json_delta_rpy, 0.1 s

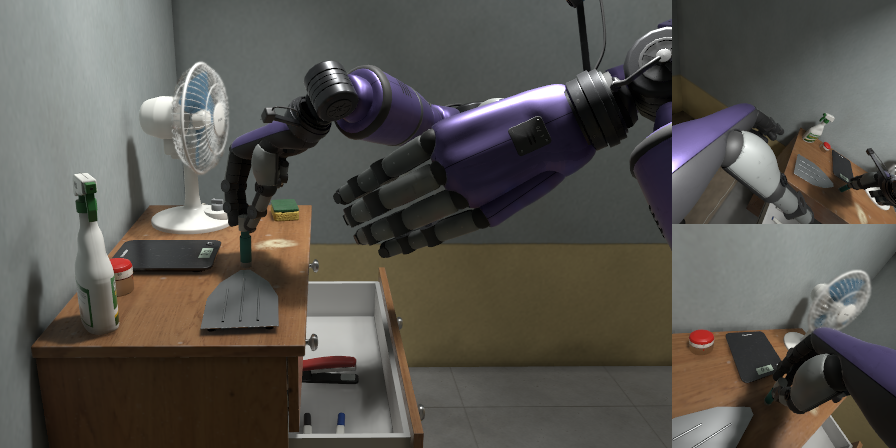R 1027 -267 426, 20 5 -98, 63 -77 9, 11, tips 27 64 217, 42 102 220, 10 102 218, -17 76 97, -39 74 88. L 750 180 629, 43 -75 -50, -80 -57 17, 168, tips 26 18 216, 37 -182 218, 7 -183 219, -22 -184 213, -49 -181 180. Camera 869 1064 858, -2 -95 -32, -100 2 1

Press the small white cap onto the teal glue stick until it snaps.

{"right": {"position": {"x": 0.6, "y": -1.0, "z": 1.0}, "grip": 0.00}}
